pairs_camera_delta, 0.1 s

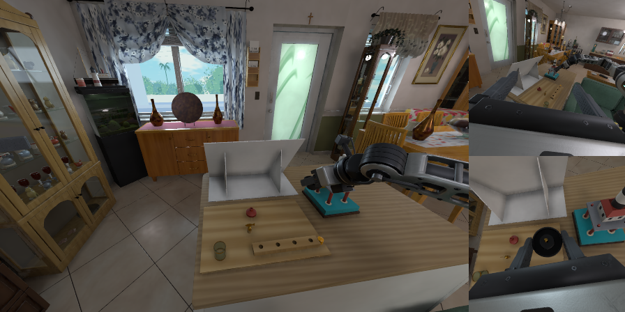R 252 81 499, -17 32 93, 97 -10 22, 55. L -308 6 202, 82 -19 54, 56 42 -71, 110. Base. Camera 495, 0 -89 -45

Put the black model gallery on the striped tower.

R: position x=+46 y=-28 z=+6 rotation rx=+0.0 ry=+7.6 rz=+3.9 grip=-9 | base forward=+0 left=+0 turn_left=+0.0
